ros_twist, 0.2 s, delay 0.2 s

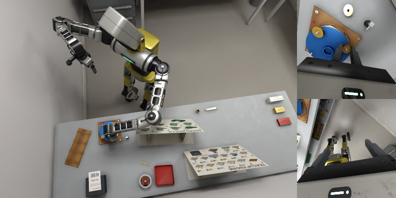R 290 -200 330, 0 0 -100, -1 -100 0, 110. L 522 164 62, 0 0 -100, 44 90 0, 24. Base. Camera 556 471 1329, -30 -20 -93, -59 80 2

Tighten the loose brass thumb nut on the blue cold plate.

right_twist: {linear: {x: 0.000, y: 0.000, z: 0.000}, angular: {x: 0.00, y: 0.00, z: 0.00}}
right_gripper: {position: 0.110}
left_twist: {linear: {x: 0.000, y: 0.000, z: 0.000}, angular: {x: 0.00, y: 0.00, z: 0.08}}
left_gripper: {position: 0.039}
cmd_vel: {linear: {x: 0.000, y: 0.000}, angular: {z: 0.00}}
